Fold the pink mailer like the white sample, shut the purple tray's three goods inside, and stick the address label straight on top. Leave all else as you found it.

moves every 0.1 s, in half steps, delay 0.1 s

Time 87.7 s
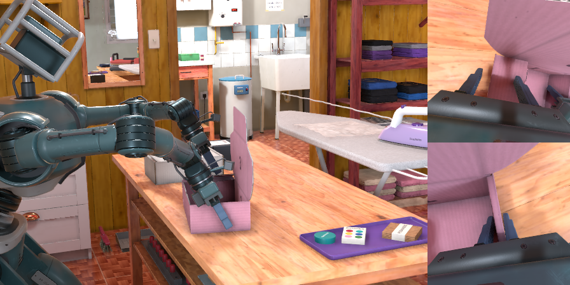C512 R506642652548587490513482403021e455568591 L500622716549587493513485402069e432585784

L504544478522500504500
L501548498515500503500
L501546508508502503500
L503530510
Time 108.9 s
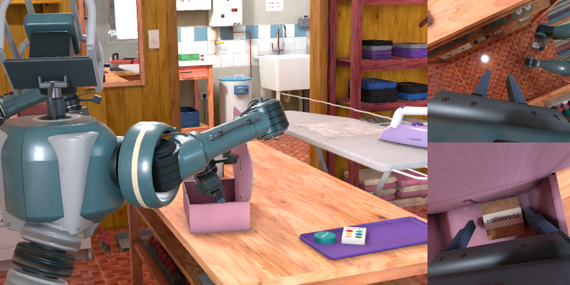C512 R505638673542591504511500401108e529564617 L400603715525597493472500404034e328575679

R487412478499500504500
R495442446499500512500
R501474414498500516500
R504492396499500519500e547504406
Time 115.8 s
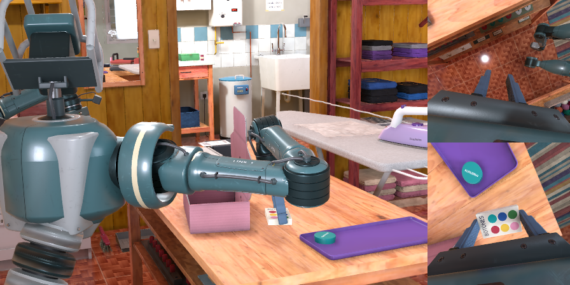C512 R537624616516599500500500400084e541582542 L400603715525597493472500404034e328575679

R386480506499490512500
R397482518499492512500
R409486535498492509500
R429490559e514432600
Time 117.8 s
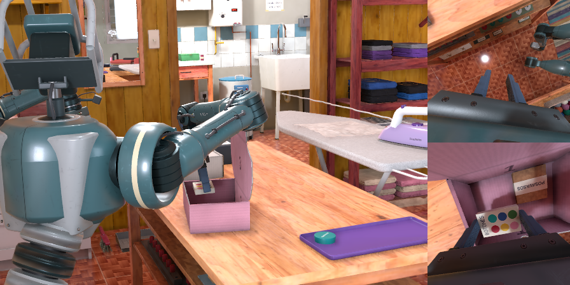C512 R490629693516599501511499401084e518561628 L400603715525597493472500404034e328575679

R502564501
R499546502
R500538500
R500526500
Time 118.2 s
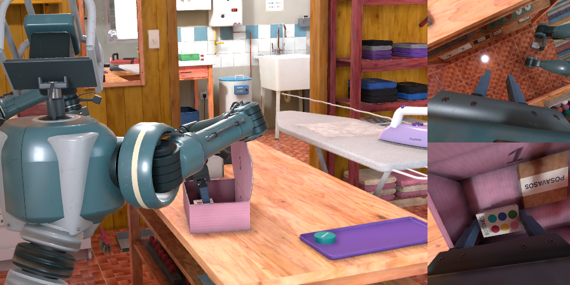C512 R490641694516599501511500401084e518568630 L400603715525597493472500404034e328575679

R501510498501500498500
hold
R500502500
R500502500500500500510
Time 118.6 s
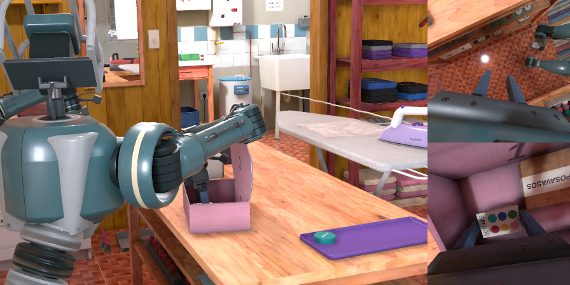C512 R490643694517598502511500401084e518569630 L400603715525597493472500404034e328575679

hold
R500498500
R500494500
R500488500
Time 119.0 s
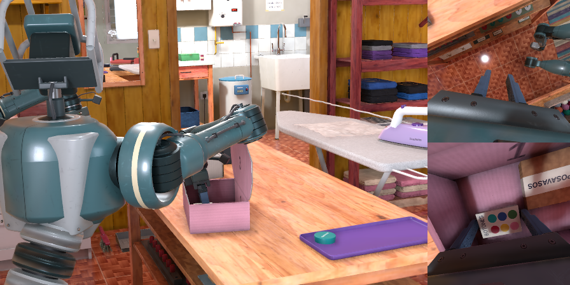C512 R490644694517598502511500401094e518569630 L400603715525597493472500404034e328575679

R502456501
R502416501
R502398494e503446482
R502404484e507448478
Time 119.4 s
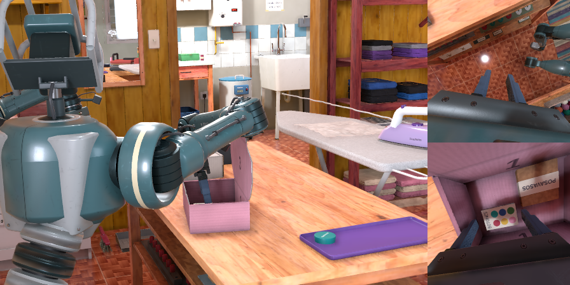C512 R490631694517599502511500401094e518565629 L400603715525597493472500404034e328575679

R507434453499500502500e528462459
R515468419499500504500e552478436
R520492395499500504500
R520498388499500504500
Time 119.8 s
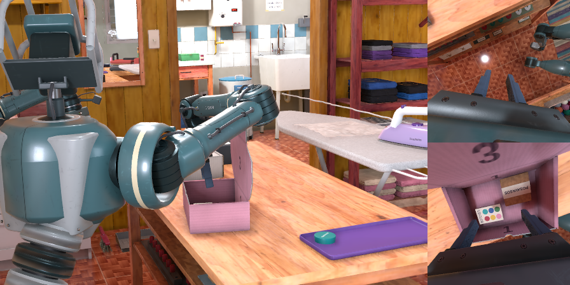C512 R493620682515599502511501401094e524557620 L400603715525597493472500404034e328575679

R519500387498500506500
R520500388
R520500388496500505500
R520498388496500505500e539514400
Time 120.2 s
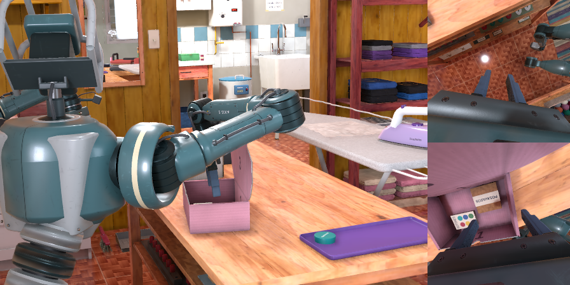C512 R497619658513599502511501401094e537558601 L400603715525597493472500404034e328575679

R519498387498500506500e532520392
R520500388e527528386
R522502392499502504500
R528500399498502503500
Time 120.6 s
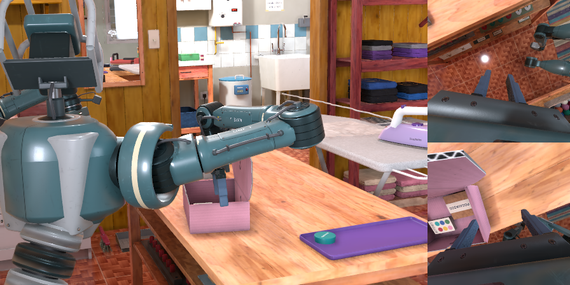C512 R502619635509600502511501401094e544562579 L400603715525597493472500404034e328575679

R541502411498506503500
R558508428497510500500
R578512451498514496500
R594516470499518494500
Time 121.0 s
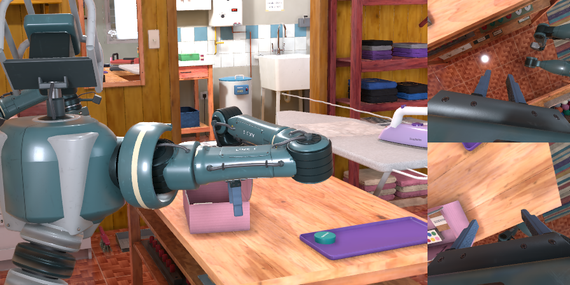C512 R512620618508600501506500400094e545574555 L400603715525597493472500404034e328575679

R606518484498522493500
R613520489499524492500
R610520496499526492500
R602520503498528493500
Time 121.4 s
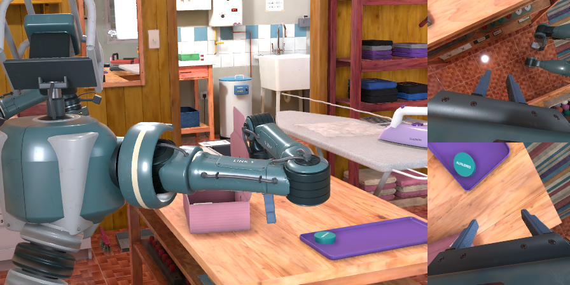C512 R534623615512599499490500401094e542582543 L400603715525597493472500404034e328575679

R593518516499532494500
R581518528499534494500
R574518537499536494500
R570518544500538497500
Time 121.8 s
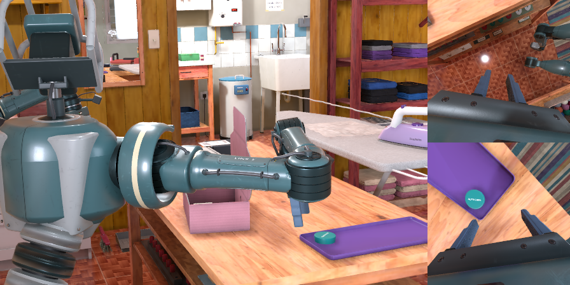C512 R550627618514599495470499404094e543581545 L400603715525597493472500404034e328575679

R566518546500540497500
R562516544500538497500e511470563
R542512531500526497500
R519504514
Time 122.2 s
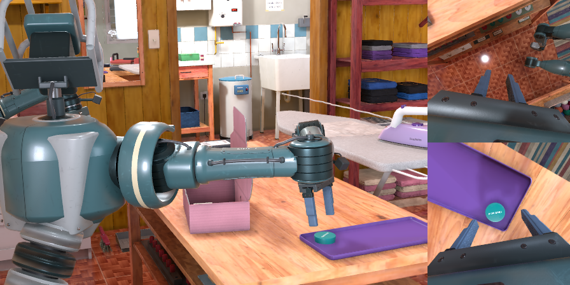C512 R565631628513599490443499418094e546576558 L400603715525597493472500404034e328575679

hold
hold
hold
R500516500500496500476
R500532500500492500500
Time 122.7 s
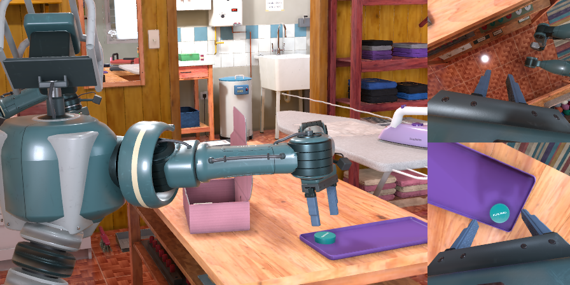C512 R566631629514598489441500419094e546574560 L400603715525597493472500404034e328575679

R501542498500490500500
R501540498500490500500
R500540497
R498536499
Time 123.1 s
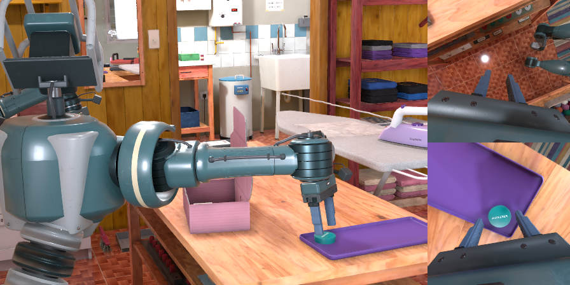C512 R566639628514598490447500415070e546576560 L400603715525597493472500404034e328575679

R500522500
hold
R500500500
hold
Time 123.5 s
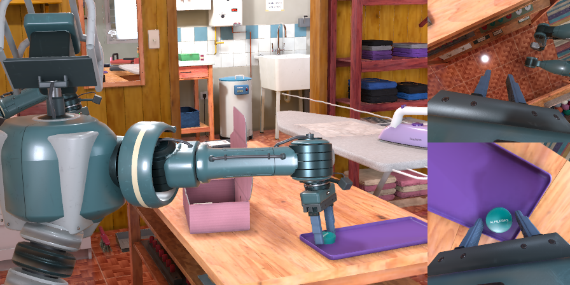C512 R566643628515598490447500415070e546576560 L400603715525597493472500404034e328575679

R500500500500500500497
hold
R500500500500500500497
hold
R500500500500500500497
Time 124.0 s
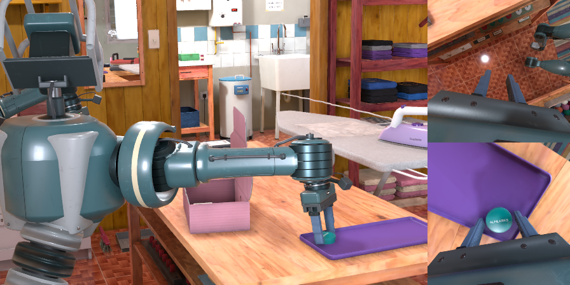C512 R566643628515598490447500415066e546576560 L400603715525597493472500404034e328575679

hold
R500500500500500500497
hold
R500500500500500500497
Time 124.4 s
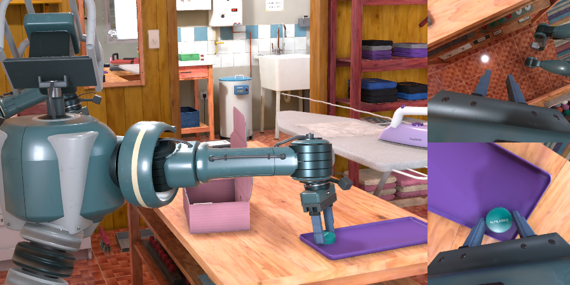C512 R566643628515598490447500415060e546576560 L400603715525597493472500404034e328575679

hold
R500500500500500500497
hold
R500500500500500500497
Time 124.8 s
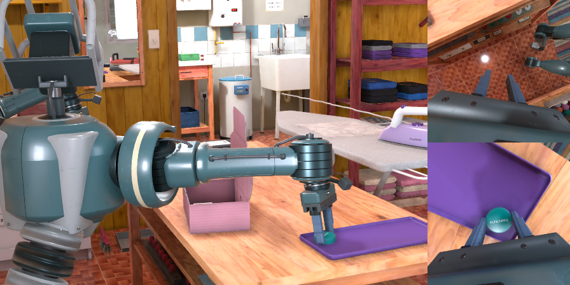C512 R566643628515598490447500415054e546576560 L400603715525597493472500404034e328575679

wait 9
R500496500
R500482500
R497464500
R492456497502496501500
R486456489500492500500
